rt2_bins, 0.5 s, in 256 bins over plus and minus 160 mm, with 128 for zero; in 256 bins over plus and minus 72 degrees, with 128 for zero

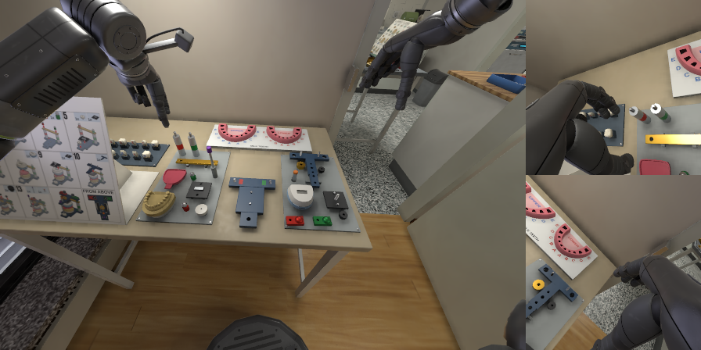R 507 -358 1107, 0 0 -100, 100 0 0, 96, tips 15 -12 123, 21 106 124, 4 106 125, -13 107 122, -28 104 102. L 644 142 1015, -1 0 -100, -97 -23 1, 56, tips 15 -11 124, 24 -80 125, 6 -83 125, -10 -40 66, -21 -39 60. Base. Camera 171 -19 1250, 67 -16 -72, -20 -98 4

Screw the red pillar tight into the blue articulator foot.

0 128 128 128 128 128 128 0 128 128 128 128 128 128 128 128 128 128 128 128 128 128 128 172 136 89 128 128 151 162 128 125 128 128 132 128 128 135 128 128 128 128 128 128 128 128 128 128
